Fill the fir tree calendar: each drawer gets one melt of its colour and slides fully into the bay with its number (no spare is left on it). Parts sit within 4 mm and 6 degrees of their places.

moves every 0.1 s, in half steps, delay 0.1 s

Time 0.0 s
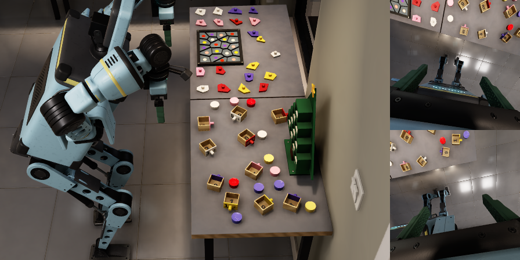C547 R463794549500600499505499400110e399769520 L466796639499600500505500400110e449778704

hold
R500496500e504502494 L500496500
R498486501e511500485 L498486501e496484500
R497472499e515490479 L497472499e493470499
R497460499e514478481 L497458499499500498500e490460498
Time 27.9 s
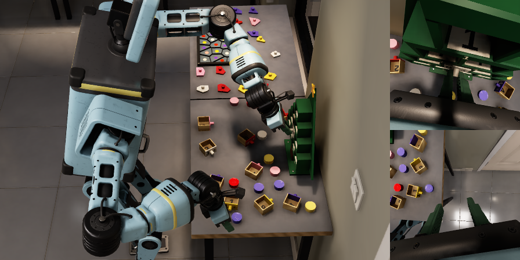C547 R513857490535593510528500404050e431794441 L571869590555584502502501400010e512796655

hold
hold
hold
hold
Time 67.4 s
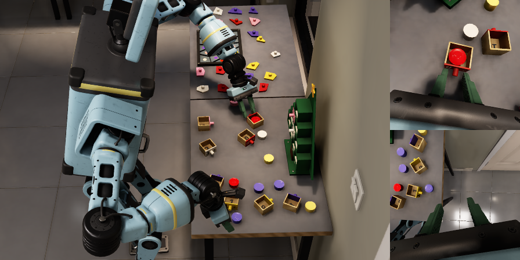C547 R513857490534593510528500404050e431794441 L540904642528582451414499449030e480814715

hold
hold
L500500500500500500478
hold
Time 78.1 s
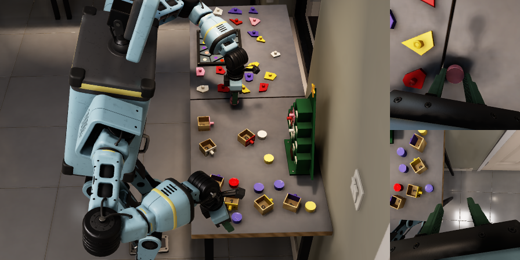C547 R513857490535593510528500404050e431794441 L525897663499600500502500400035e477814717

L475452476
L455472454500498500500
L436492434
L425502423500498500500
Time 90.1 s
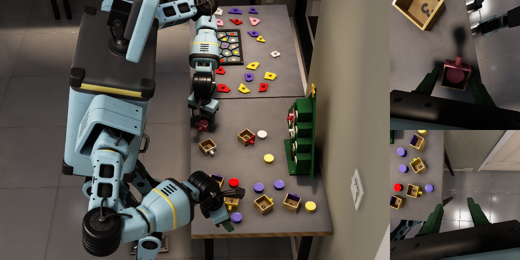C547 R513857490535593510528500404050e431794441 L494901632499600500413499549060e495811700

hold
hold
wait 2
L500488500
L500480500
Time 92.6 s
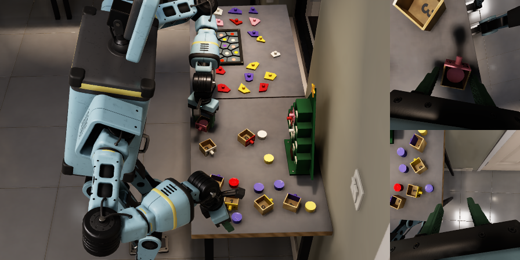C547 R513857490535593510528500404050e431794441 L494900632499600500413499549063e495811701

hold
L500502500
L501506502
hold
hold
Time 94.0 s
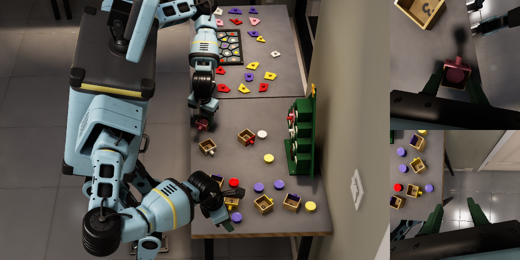C547 R513857490535593510528500404050e431794441 L494899632500600500412500548049e494810701

hold
hold
hold
L500506500e504496494
L500512500e503500492
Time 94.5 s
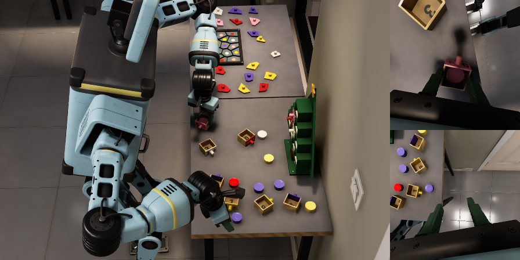C547 R513857490535593510528500404050e431794441 L494899632500600500412500548049e494809701

L502512499
L500512500
hold
L498502501500500500514
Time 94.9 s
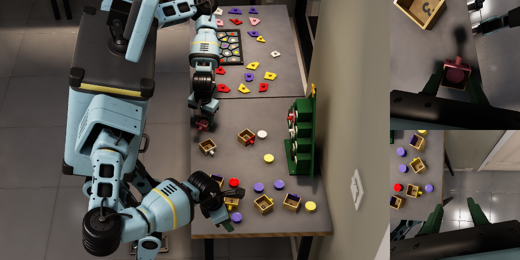C547 R513857490534593510528500404050e431794441 L494901632500600500412500548049e495810700

hold
hold
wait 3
L500498500
L500496500
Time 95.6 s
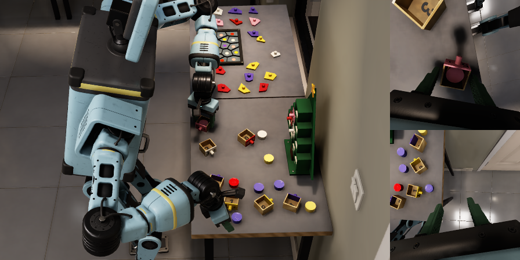C547 R513857490535593510528500404050e431794441 L494901632500600500412500548063e494810701

L502496499
hold
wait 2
L497502499
L497504499500502500500
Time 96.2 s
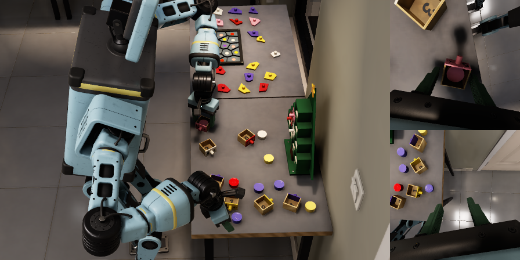C547 R513857490535593510528500404050e431794441 L494900632500600500412500548063e495810701

L500504500
hold
hold
L500500500501500502483
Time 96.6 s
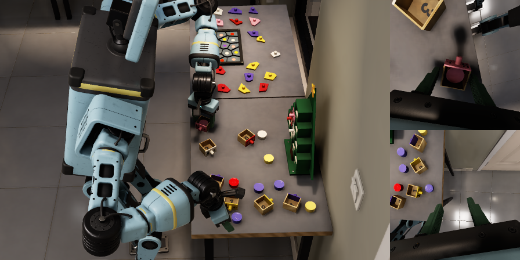C547 R513857490535593510528500404050e431794441 L494901632500600500413500549063e495810700

hold
L500500500
hold
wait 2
L500488500
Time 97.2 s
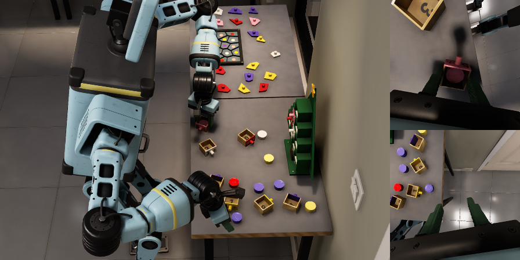C547 R513857490535593510528500404050e431794441 L494901632499600501413499549049e495810700

L500478500
L500484500
hold
hold
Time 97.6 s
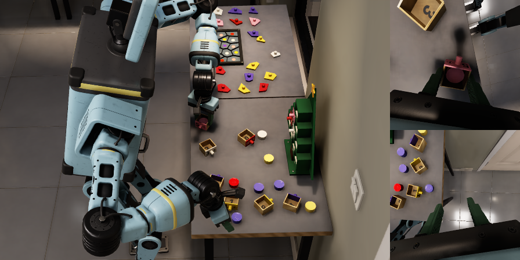C547 R513857490535593510528500404050e431794441 L494898632499600501413499549049e495809701

hold
L500506500
L500512500
L500514500
L500512500
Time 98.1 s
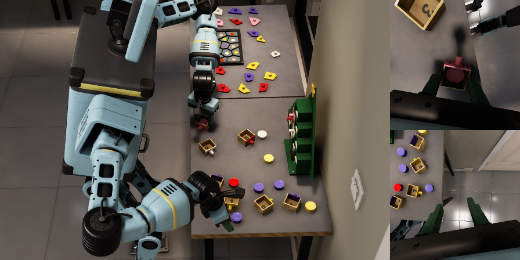C547 R513857490535593510528500404050e431794441 L494900632499600501413499549049e495810700

hold
L500502500500500500514
hold
hold
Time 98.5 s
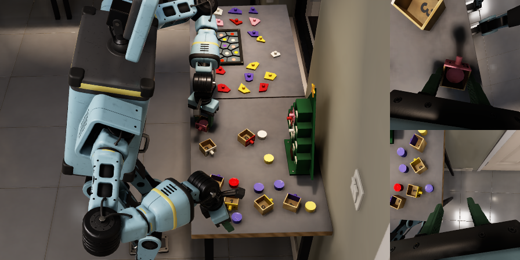C547 R513857490535593510528500404050e431794441 L494901632499600501413499549063e495811700

hold
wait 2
L500496500
L500494500
hold
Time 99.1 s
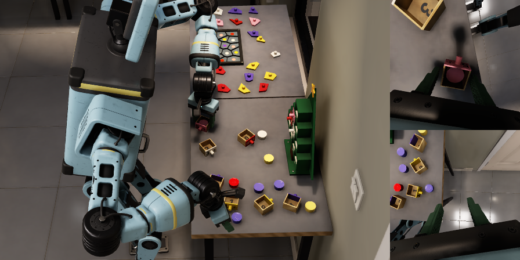C547 R513857490535593510528500404050e431794441 L494900632499600501413499549063e495810700

hold
hold
L500504500499498498500
L500506500
hold
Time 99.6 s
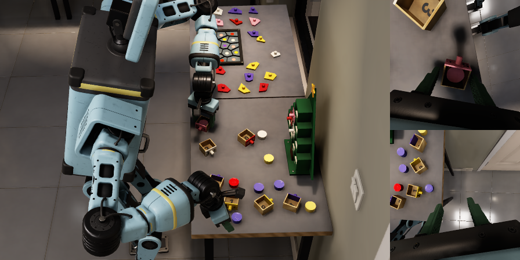C547 R513857490535593510528500404050e431794441 L494901632500600500412500548063e494811701

hold
L500500500500500500483
hold
hold
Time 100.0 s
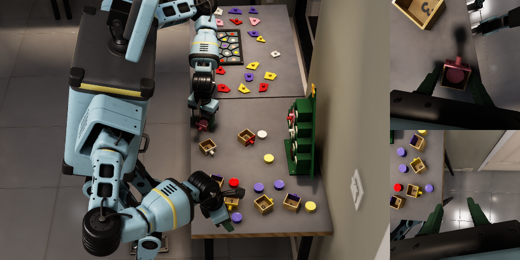C547 R513857490535593510528500404050e431794441 L494901632500600500412500548049e494811701

hold
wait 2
L500488500
L500478500
L500484500
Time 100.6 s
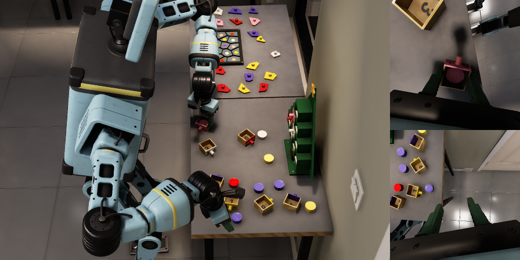C547 R513857490534593510528500404050e431794441 L494899632500600500412500548049e494809701

hold
hold
hold
L502506499
L500512500
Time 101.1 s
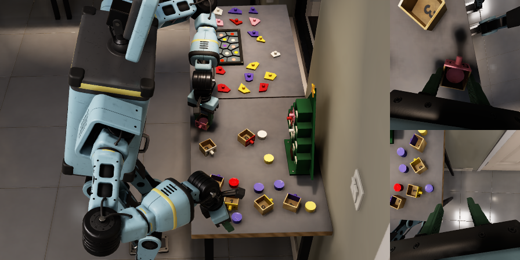C547 R513857490535593510528500404050e431794441 L494899632500600500412500548049e494809701

L500514500
L500512500
hold
L499502498500500500514
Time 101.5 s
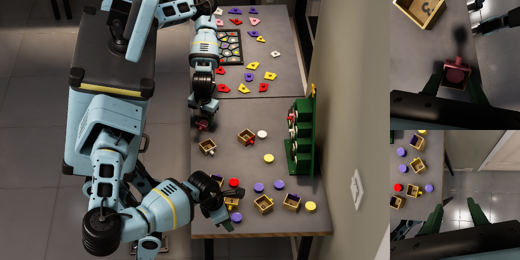C547 R513857490534593510528500404050e431794441 L494901632500600500412500548049e494811701

hold
L500500500
hold
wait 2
L500496500
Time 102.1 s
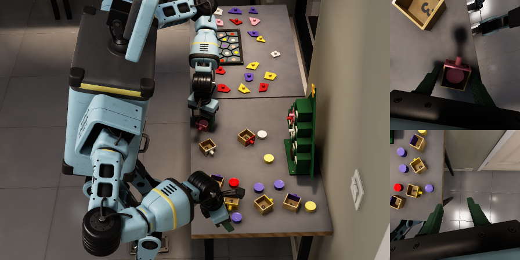C547 R513857490535593510528500404050e431794441 L494901632500600500412500548063e494811701

L500494500
hold
hold
hold
L500504500
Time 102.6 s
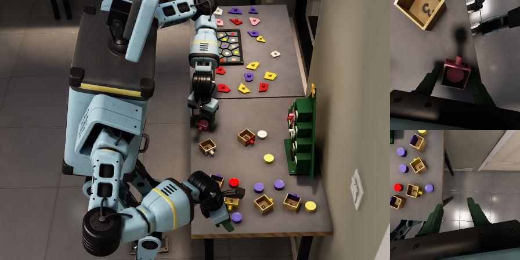C547 R513857490535593510528500404050e431794441 L494900632500600500412500548063e494811701

L501506502500502500500
hold
hold
L500500500500500500483
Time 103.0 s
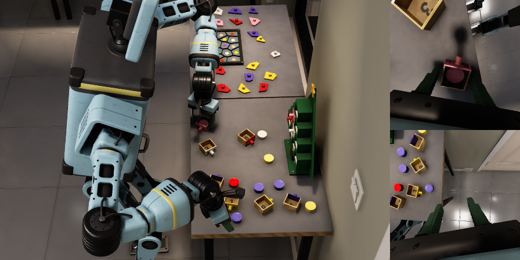C547 R513857490535593510528500404050e431794441 L494901632500600500413500549063e494811701

hold
hold
hold
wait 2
L500488500
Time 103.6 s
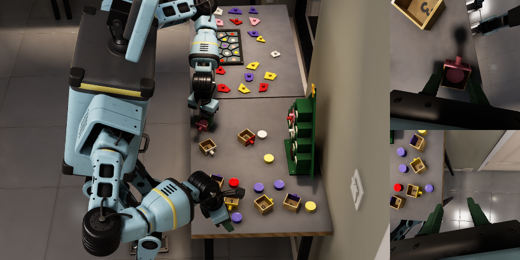C547 R513857490535593510528500404050e431794441 L494901632500600500413500549049e494811701

L500478500
L500484500
hold
L500500500
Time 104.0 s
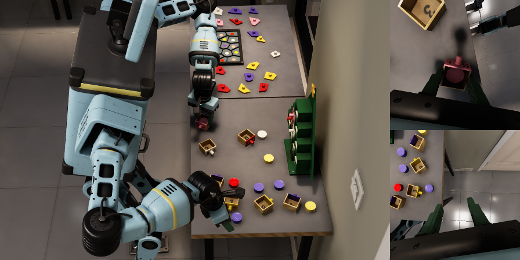C547 R513857490535593510528500404050e431794441 L494898632500600500413500549049e494809701

hold
L500506500
L500512500
L500514500
L500512500
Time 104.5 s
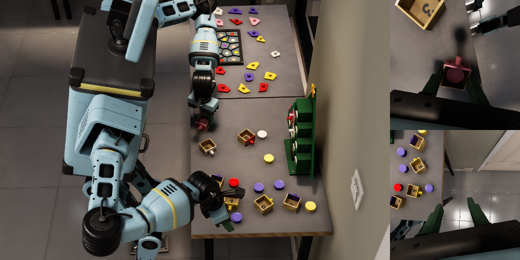C547 R513857490535593510528500404050e431794441 L494900632500600500413500549049e494811701

hold
L500502500500500500514
hold
hold
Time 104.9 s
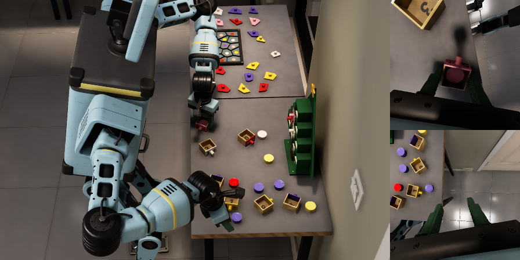C547 R513857490535593510528500404050e431794441 L494901632500600500413499549063e494811701

hold
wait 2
R507506523500496500480 L500476500e504480500
R514514550501492497500 L501454502500498500488
R521522576503488497500 L503454507498492501500
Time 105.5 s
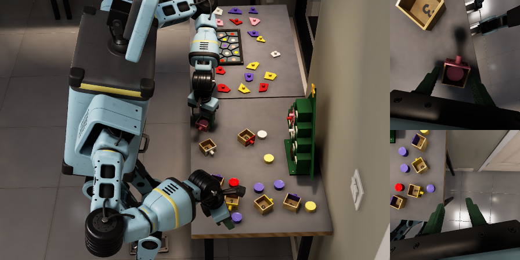C547 R515858495535593511531500405030e436796441 L494896632500600500412500548054e494807702

R525528591502484495500 L502466516496484502500
R522530601502482495500 L505474528497474503500
R517530603502482495500 L507476534494466502500
R508530603502482495500e580548530 L509476537494464502500
